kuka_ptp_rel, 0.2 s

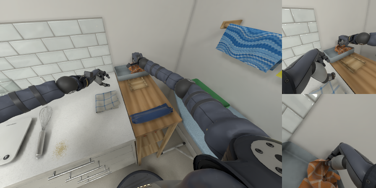R joints 71 22 -65 45 10 -22 58, 872 -236 999, 64 0 -77, 77 0 64, 0, tips 14 40 125, 17 51 126, 6 45 63, -10 41 57, -22 41 51. L joints 88 36 -96 96 46 -24 83, 639 -3 1032, 15 -62 -77, -92 20 -34, 25, tips 15 -19 124, 15 -75 125, 6 -43 74, -10 -40 66, -21 -39 60. Torso joints 691. Base. Head -20 46. Camera 126 -28 1404, 66 -24 -72, -34 -94 0

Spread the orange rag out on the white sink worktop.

R: PTP_REL {A1 0.91, A2 1.99, A3 -0.55, A4 4.23, A5 3.18, A6 -3.28, A7 -1.64}
R: SET_ring({ring_x 0.4, ring_y 0.9, ring_z -1.0})
L: PTP_REL {A1 0.01, A2 0.02, A3 -0.05, A4 -0.07, A5 0.09, A6 0.11, A7 -0.06}
L: GRIP(25.6)
